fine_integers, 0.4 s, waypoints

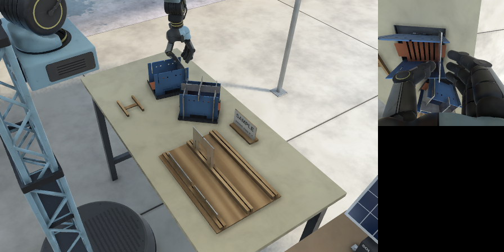R 716 274 1014, 8 -1 -100, 97 -22 8, 25, tips 0 -25 175, 30 23 178, 0 23 178, -30 23 178. Camera -106 -1020 1940, 41 61 -67, 83 -56 0
71612,27437,101429,24089,19274,817,2458,0,-2489,17549,3034,2291,17801,0,2299,17765,-3035,2333,17762

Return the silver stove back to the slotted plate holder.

71745,27276,100473,24080,19269,748,1929,0,-2139,17549,3034,1891,17801,0,1999,17765,-3034,2033,17762
